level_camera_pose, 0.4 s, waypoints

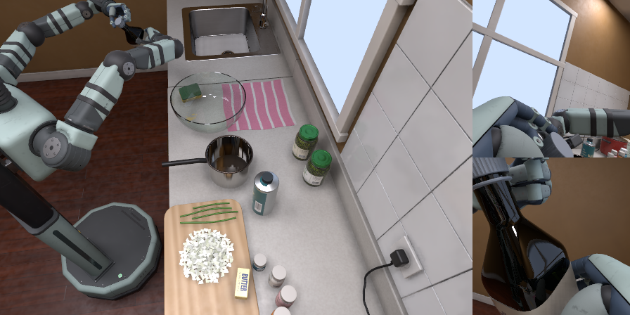R -379 732 1108, -68 68 26, 1 -35 94, 63, tips 9 4 104, 18 81 106, 4 80 106, -11 79 102. L -429 616 1059, 19 22 -96, -91 40 -9, 24, tips 13 -14 104, 13 -65 106, 5 -36 61, -8 -34 56. Camera 965, 1 81 58, 100 -1 0
R405683527432568526501465594063t500500500i500500500m500500500r500500500 L393654515519522404409540491024t500500500i500500500m500500500r500500500

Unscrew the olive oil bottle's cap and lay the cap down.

R405682527432569526502466594048t511543489i499488501m500483498r500491500 L393654514519522404409540491015t500497500i500509500m500500502
